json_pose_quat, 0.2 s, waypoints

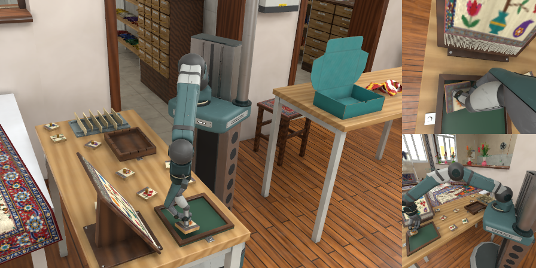R 593 367 47, -25 55 -80, 33 -72 -60, 0, tips 44 48 118, 20 44 119, 5 41 112. Base. Camera 1399 936 864, -74 -49 -46, -58 82 5
{"arm": {"position": [0.593, 0.367, 0.047], "rotation": [0.311, -0.926, -0.203, 0.066], "gripper": 0.000, "thumb": [0.044, 0.048, 0.118], "index": [0.020, 0.044, 0.119], "middle": [0.005, 0.041, 0.112]}, "base": [0.000, 0.000, 0.000]}

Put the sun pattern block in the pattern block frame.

{"arm": {"position": [0.593, 0.368, 0.046], "rotation": [0.297, -0.940, -0.141, 0.089], "thumb": [0.041, 0.049, 0.119], "index": [0.020, 0.044, 0.118]}}
